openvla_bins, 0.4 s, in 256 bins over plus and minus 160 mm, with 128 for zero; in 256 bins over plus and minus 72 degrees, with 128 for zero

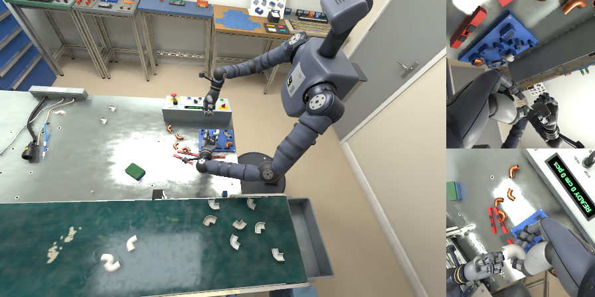R -84 -200 1061, 1 99 -14, -54 13 83, 21, tips 15 27 124, 24 63 125, 7 63 125, -10 40 63, -21 40 57. L -88 -92 1037, 4 -99 16, -15 -16 -98, 4, tips 15 -33 124, 16 -60 126, 7 -44 74, -10 -40 66, -21 -39 59. Base. Camera 1011, 13 -55 -83

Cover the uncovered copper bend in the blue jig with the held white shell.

189 162 135 172 119 125 49 128 128 128 128 128 128 128 128 128 128 128 128 128 128 128 137 177 85 122 87 169 11 128 128 128 128 128 128 128 128 128 128 128 128 128 128 128 128 128 128
